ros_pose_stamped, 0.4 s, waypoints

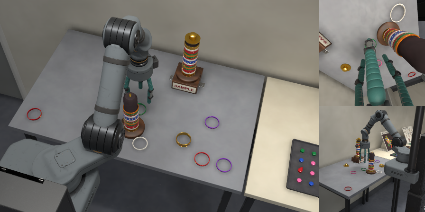R 537 -90 102, -1 0 -100, -97 -22 1, 76. Base. Camera -396 -417 1388, 57 15 -81, 29 -96 3
pose: {position: {x: 0.5367, y: -0.0896, z: 0.1024}, orientation: {x: 0.782, y: -0.623, z: -0.005, w: 0.004}}
gripper: {position: 0.0760}
base: {forward: 0.0000, left: 0.0000, turn_left: 0.000}

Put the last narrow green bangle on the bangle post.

pose: {position: {x: 0.5378, y: -0.0872, z: 0.0219}, orientation: {x: 0.782, y: -0.623, z: -0.001, w: -0.002}}
base: {forward: 0.0000, left: -0.0002, turn_left: 0.000}
